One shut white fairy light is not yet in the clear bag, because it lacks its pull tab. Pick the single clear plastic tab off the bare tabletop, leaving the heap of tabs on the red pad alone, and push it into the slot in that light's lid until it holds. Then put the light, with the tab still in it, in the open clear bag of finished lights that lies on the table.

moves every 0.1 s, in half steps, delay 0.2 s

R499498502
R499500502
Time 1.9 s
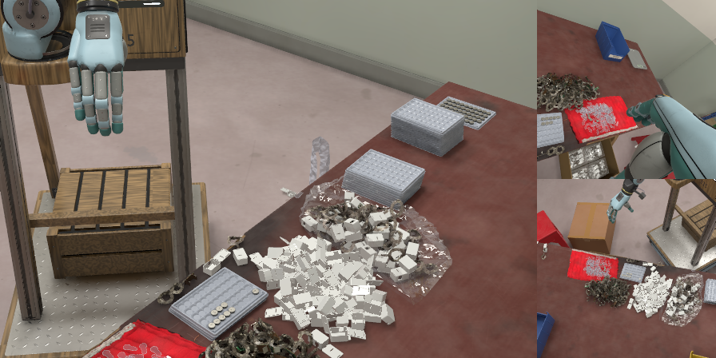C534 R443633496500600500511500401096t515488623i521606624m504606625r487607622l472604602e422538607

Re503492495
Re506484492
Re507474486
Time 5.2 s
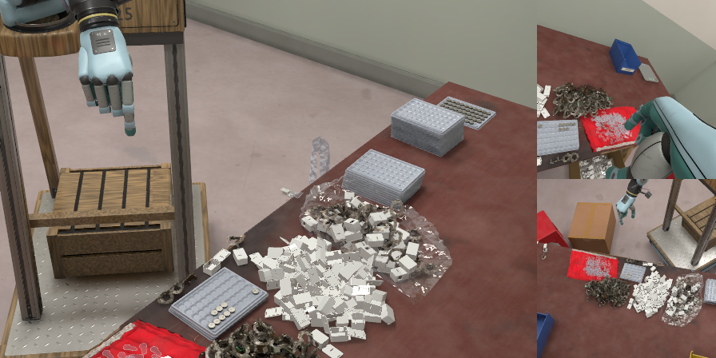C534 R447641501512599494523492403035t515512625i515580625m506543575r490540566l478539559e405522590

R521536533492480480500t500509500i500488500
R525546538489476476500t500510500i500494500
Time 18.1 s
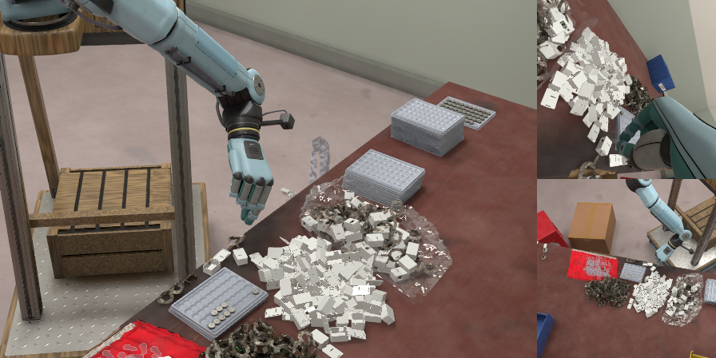C534 R491705524473591469543483411000t515546623i516558625m507545563r490543556l478542551e434593528

R487532472m499499502e506534494
R492530483t500502500r500500501e502530494
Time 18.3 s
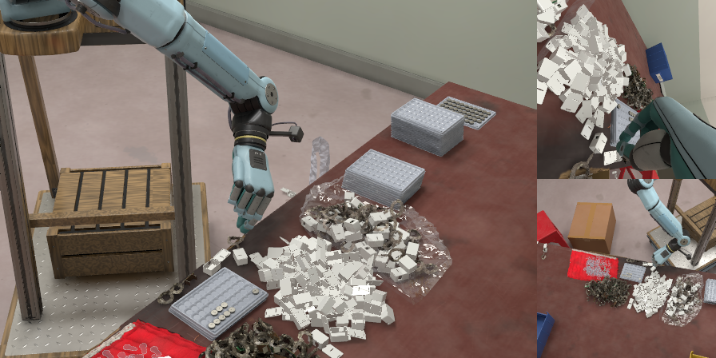C534 R489707520462588472538488408000t515545623i516558625m507545564r490543557l478541552e436595529

Rm500500501e501520496
R497506498l500500501
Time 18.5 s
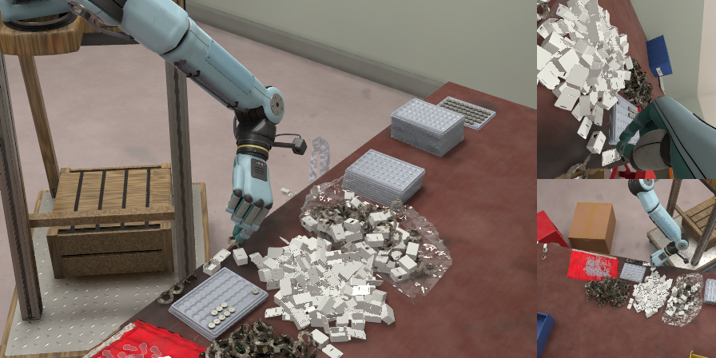C534 R488710517457586474535490407000t515546623i516558625m507544565r490542558l479541553e437598529

R499498502
Rm500500501
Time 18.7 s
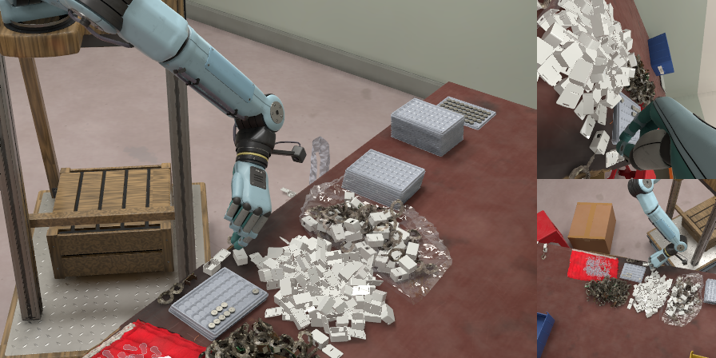C534 R487713516456586474535490407000t515546623i516558625m506544566r490542559l479541553e437600528

hold
R499502502
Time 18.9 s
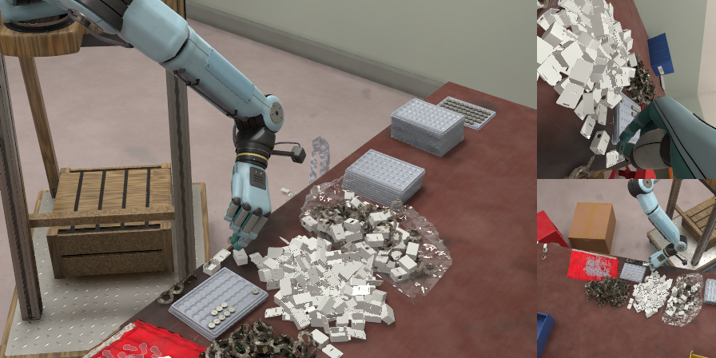C534 R487713516456586474535490407000t515546623i516558625m507544566r490542559l479541554e437600528

R499508502
R499512502
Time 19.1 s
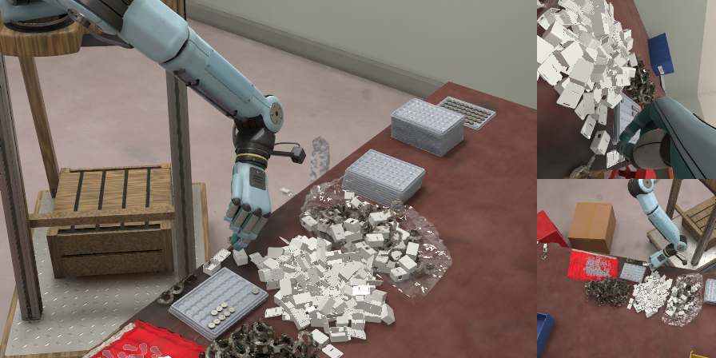C534 R487713516456586474535489407000t515546623i516558625m507544567r490542559l478541554e437600528

hold
hold
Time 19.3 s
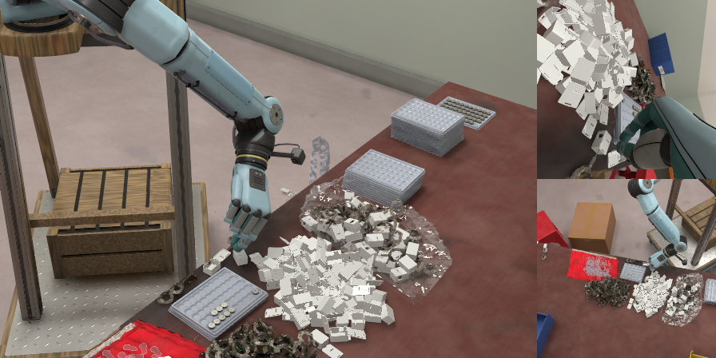C534 R487714516457586474535489407000t515546623i516558625m507544567r490542559l478541554e437601528

hold
R500500500
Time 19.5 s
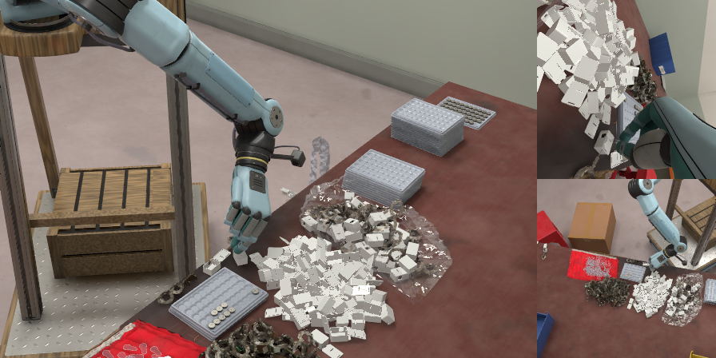C534 R487715516457586474535489407000t515546623i516558625m507544567r490542559l478541554e438602528

R500502500
R500504500
hold
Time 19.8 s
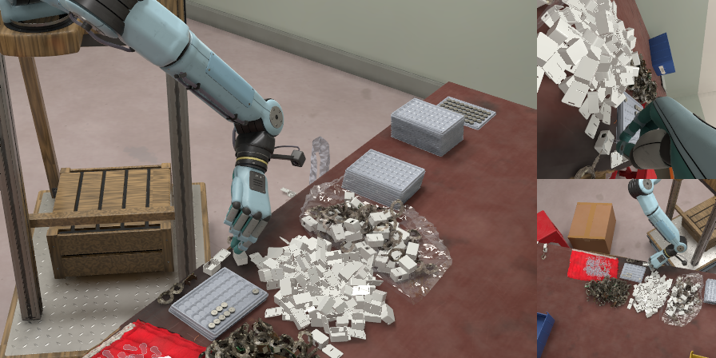C534 R487715516457586474535489407000t515546623i516558625m507544567r490542559l478541554e438602528

hold
hold
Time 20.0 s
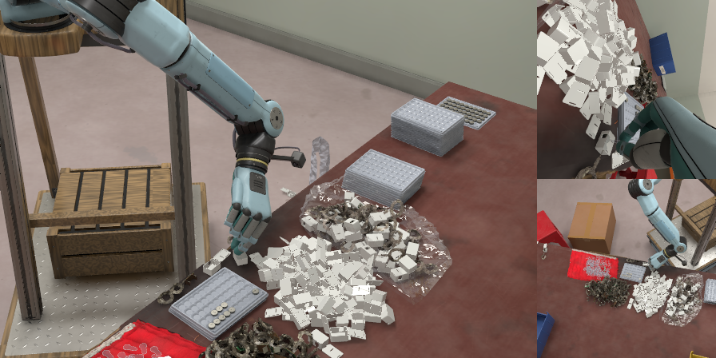C534 R487715516457586474535490407000t515546623i516558625m507544567r490542559l478541554e438602528

hold
R497496501497498498500
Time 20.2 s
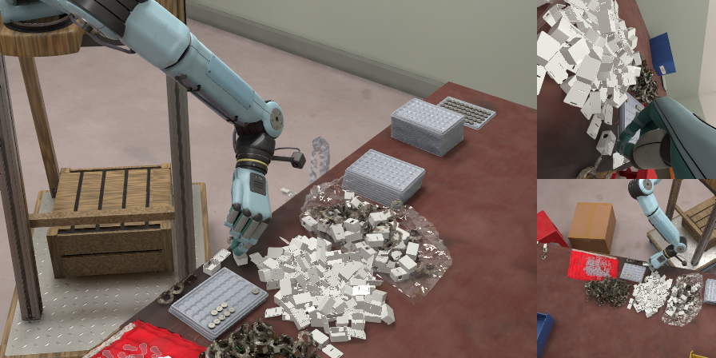C534 R487715516457586474535489407000t515546623i516558625m507544567r490542559l478541554e438603528

R496496502495494497500
hold
R499500502496496502500
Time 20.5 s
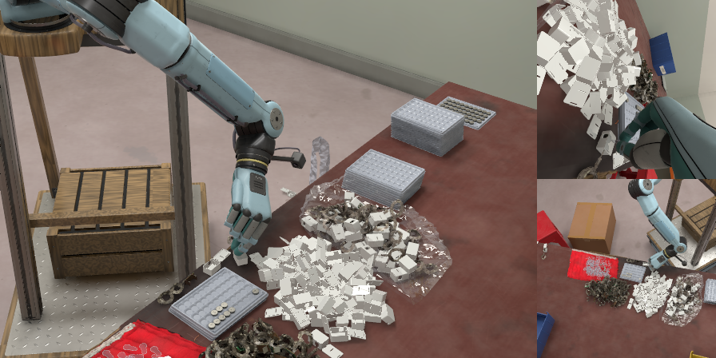C534 R487715516457586473535489407000t515546623i516558625m507544567r490542559l478541554e438603528

R502502501494500508500
R505504503493500517500
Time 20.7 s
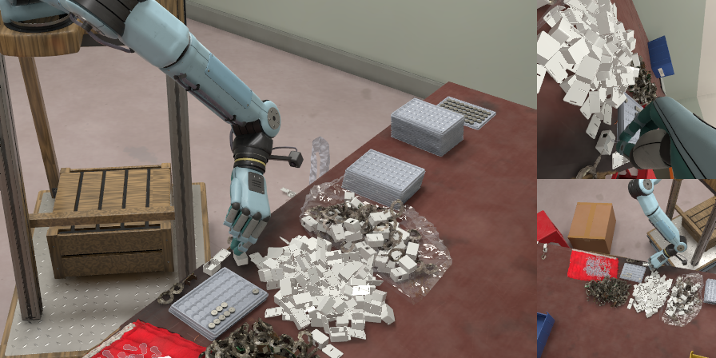C534 R487715516458586471537487408000t515546623i516558625m507544567r490542559l478541554e438602528

R507504504491500521500
R508504506492500523500
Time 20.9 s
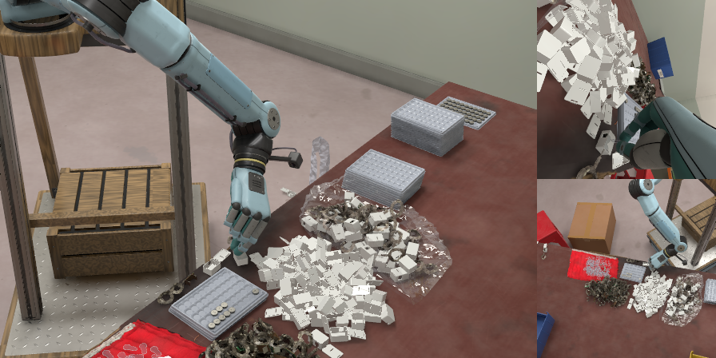C534 R487715516457585470538487408000t515546623i516558625m507544567r490542559l478541554e439603529

R507504504490500522500
R505502503492500519500
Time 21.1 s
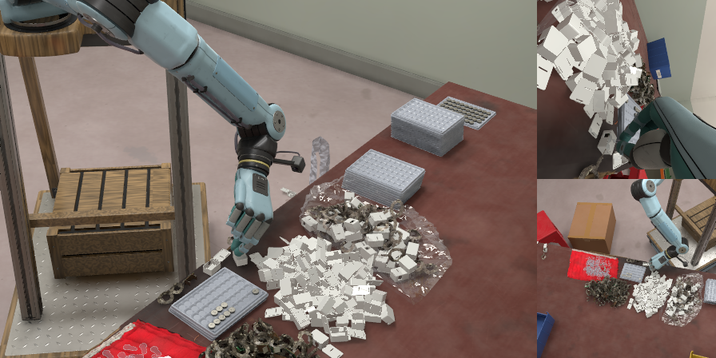C534 R488716516452582468539487409000t515546623i516558625m507544567r490542559l478541554e442604531

R504502505494500513500
R502500501
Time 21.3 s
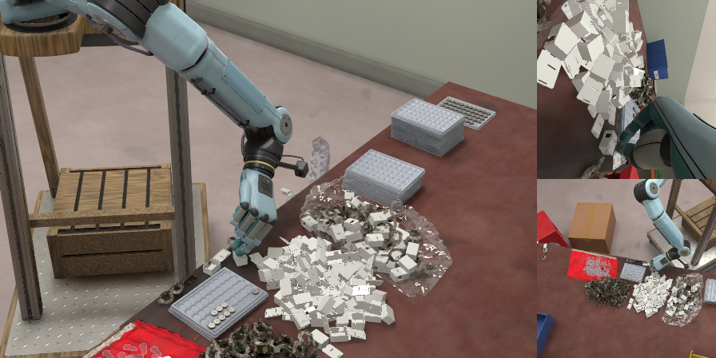C534 R488716516446577466539487409000t515546623i516558625m507544567r490542559l478541554e446605533

hold
hold
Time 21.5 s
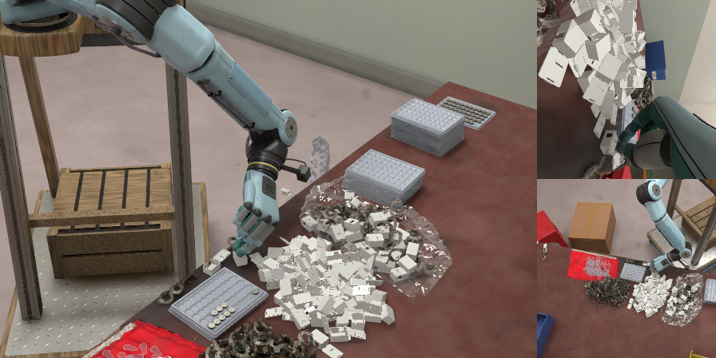C534 R488716516443574465540488409000t515546623i516558625m507544567r490542559l478541554e448607534

hold
Ri500498500
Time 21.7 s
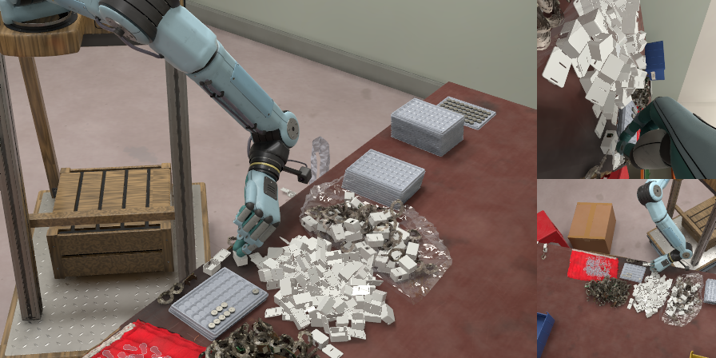C534 R489717516442573464540487409000t515546623i516558625m507544567r490542559l478541554e449607535

Rt500501500i500499500
Rt500499500i500500499
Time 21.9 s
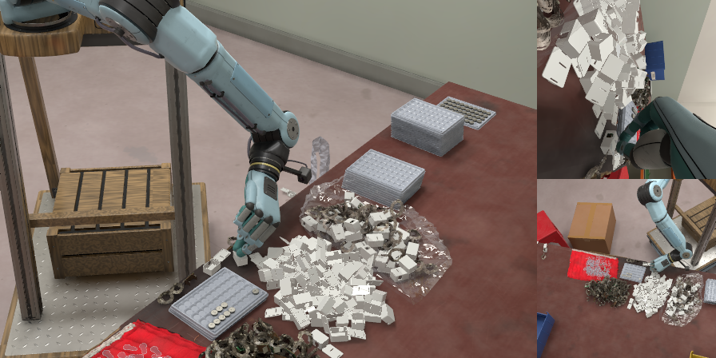C534 R489717516442573464540487409000t515546623i516558625m507544567r490542559l478541554e449607535

Ri500501500
Rt500499500i500501500
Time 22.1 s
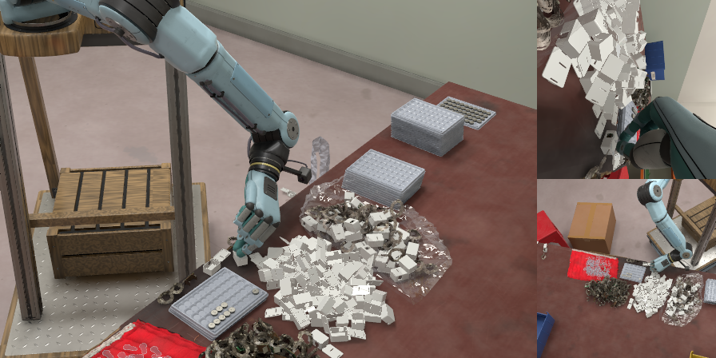C534 R489717516442573464540487409000t515546623i516559625m507544567r490542559l478541554e449607535

Rt500498500i500502500
Rt500497500i500502500
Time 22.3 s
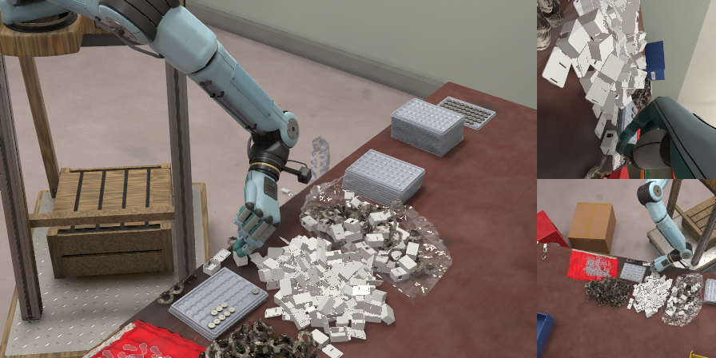C534 R489717516442573464540487409000t515545623i516559625m507544567r490542559l478541554e449607535

Rt500495500i499503500m500500501r500499501l500500501
Rt500491501m500499503r500498503l500499503
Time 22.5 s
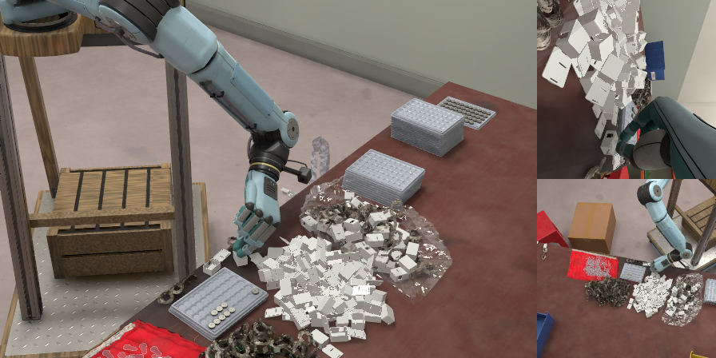C534 R489717516442573464540487409000t515544623i516560625m507544567r490542559l478541554e449607535

Rt500492501i500501500m500500505r500498503l501498503
R499496502501500498500t500492501i500501500m499500505r500498503l501498503
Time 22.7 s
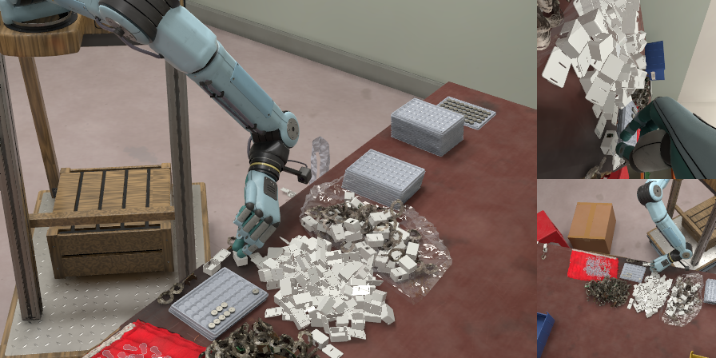C534 R489717516442573464540487409000t515542623i516561625m507544567r490542559l478541554e449607535

R497494501504500493500t500492500i500504500m499500502r500500502l501499502
R497488501509500487500t500490500i499508500m500500502r500500502l500500502e469484477
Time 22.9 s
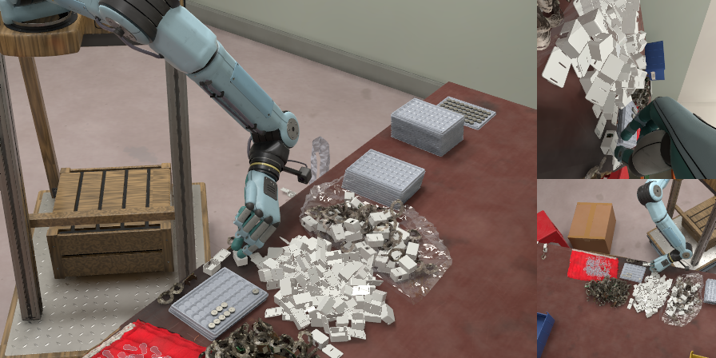C534 R489717516442573464540487409001t515537624i515563625m507543570r490540562l478540556e449607535

R496482499515500477500t500489500i499510500m500500502r500500502
R494476498518500469500t500490500i500509500r500500502
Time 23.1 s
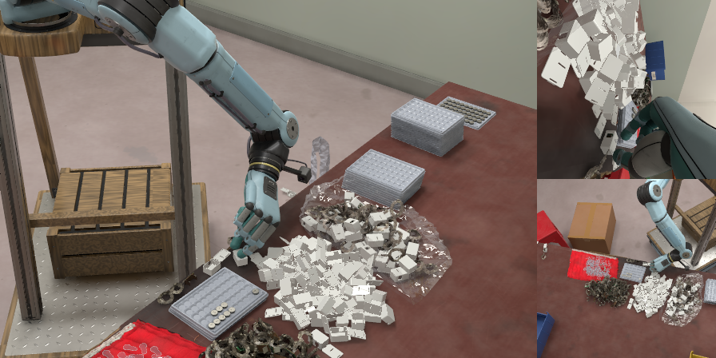C534 R489716516443574465540488409006t515532624i516564625m506543572r490539563l479538558e448607534

R491474499521500464500i500504500
R492474502524500461500
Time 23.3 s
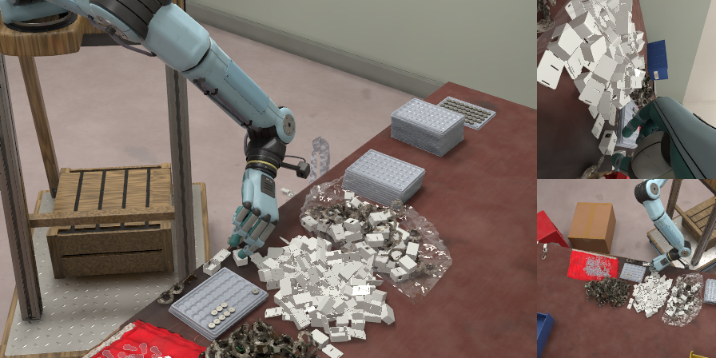C534 R489715516447578468539489409015t515526624i515570625m506543573r490540564l479539559e444605532

R489478505524502461500
R487484508524502461500
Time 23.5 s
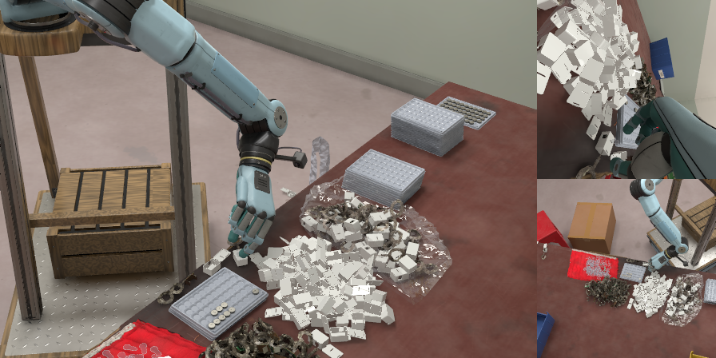C534 R488714516456585472538490408023t515521624i515574625m506543574r490540565l479539559e438601529

R486492514524502461500e411494460
R485498516524500463500
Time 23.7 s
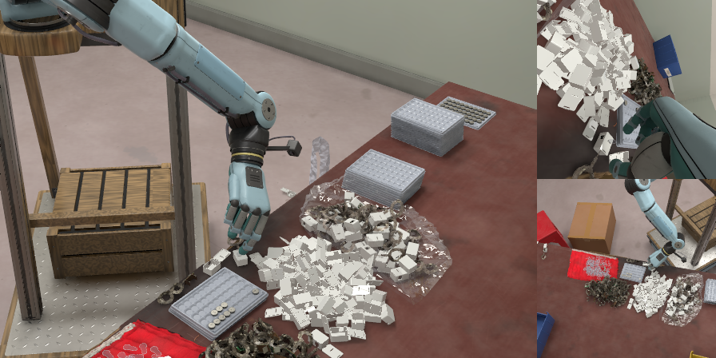C534 R488712516466592479537492407024t515520624i515574625m506543574r490540566l479539559e431598525

R486500514522500467500
R490500512519500472500
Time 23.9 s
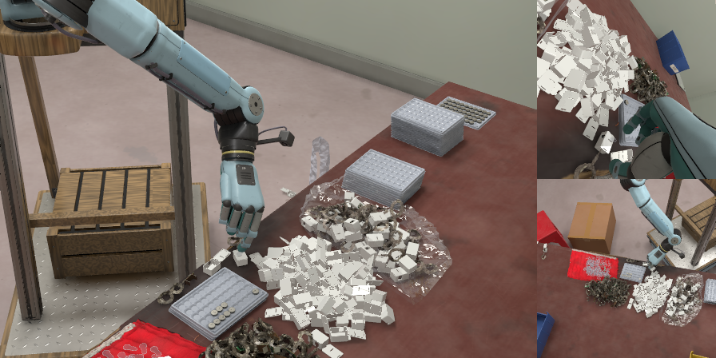C534 R487712518477596486536494407024t515520624i515574625m506543574r490540566l479539559e424596522

R492502509515502477500
R494500508510502481500
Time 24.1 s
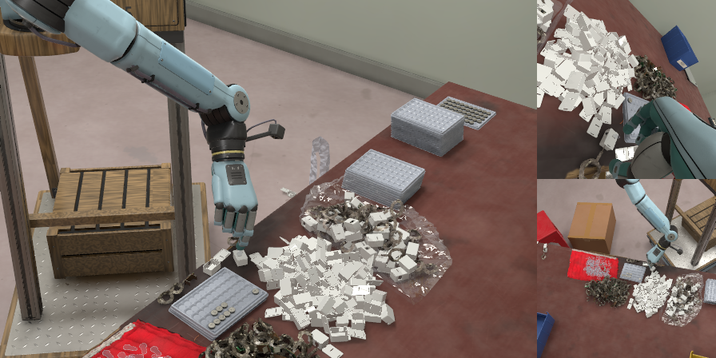C534 R487712519488599492535497406024t515520624i515574625m506543574r490540566l479539559e416597519

hold
R498498503
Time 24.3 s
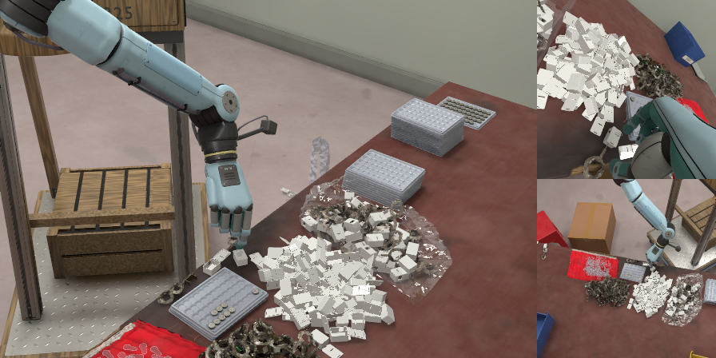C534 R486712520495600497535499406024t515520624i515574625m506543574r490540566l479539559e411598517

hold
hold
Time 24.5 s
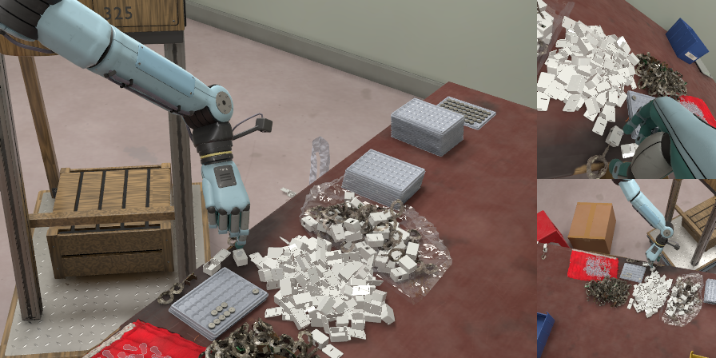C534 R486712521500600499534500406024t515520624i515574625m506543574r490540566l479539559e408599516

R499500502
R498504499
R498506499
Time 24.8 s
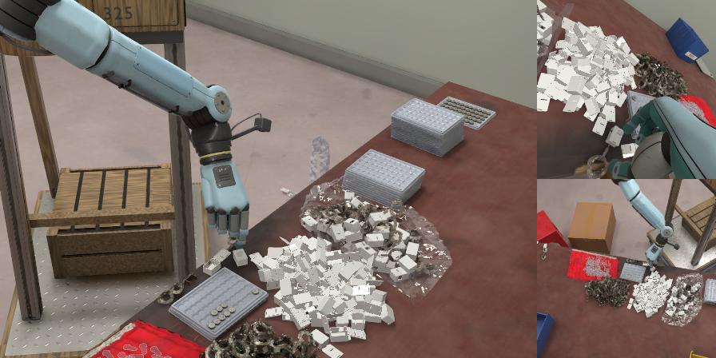C534 R486712521500600500534499406024t515520624i515574625m506543574r490540566l479539559e408599516

R498508499
R500506500
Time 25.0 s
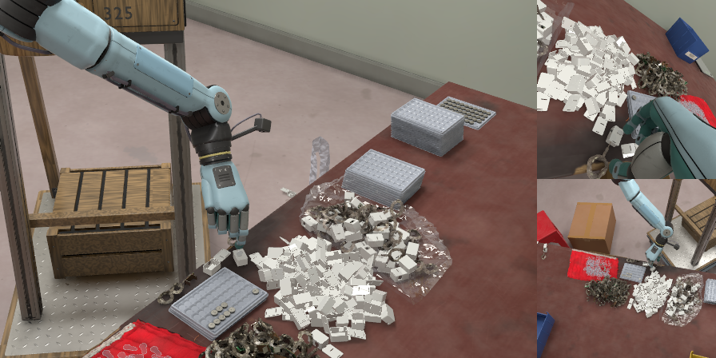C534 R486713521500600500534499406024t515520624i515574625m506543574r490540566l479539559e408599516

R502506501
hold
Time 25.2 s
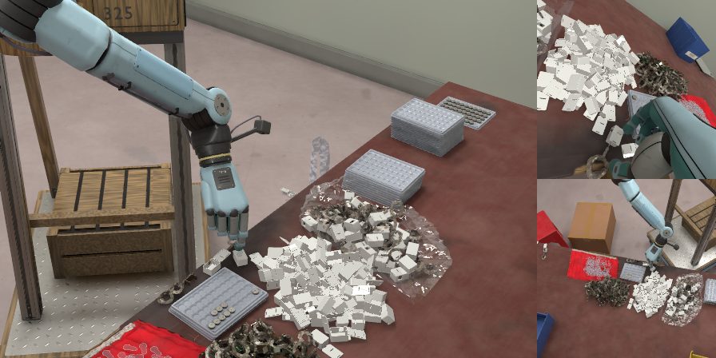C534 R486713520500600500534499406024t515520624i515574625m506543574r490540566l479539559e408599516

R501502503
R499502502
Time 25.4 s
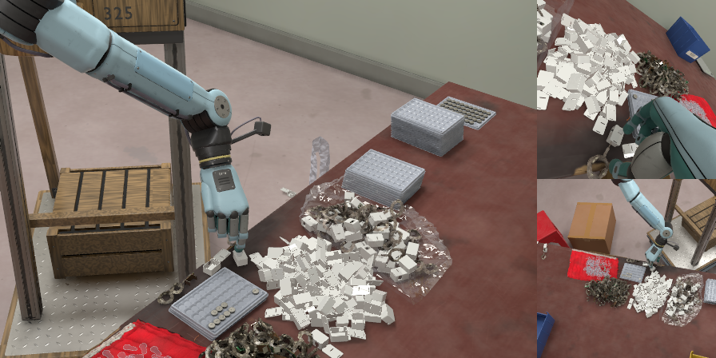C534 R486714520500600499534499406024t515520624i515574625m506543574r490540566l479539559e408600516

hold
R499502502
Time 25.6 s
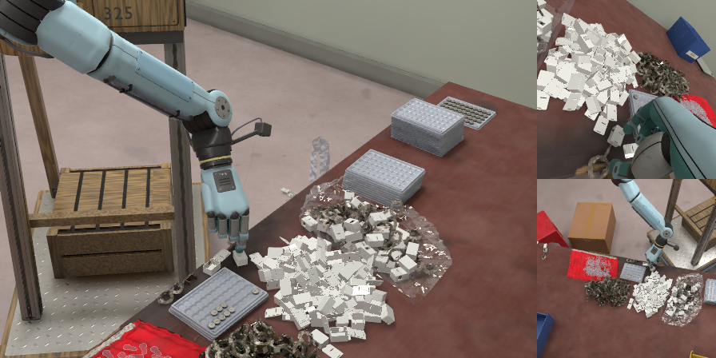C534 R486714520500600499534499406024t515520624i515574625m506543574r490540566l479539559e408600516

R499502502i500500501
R499504502
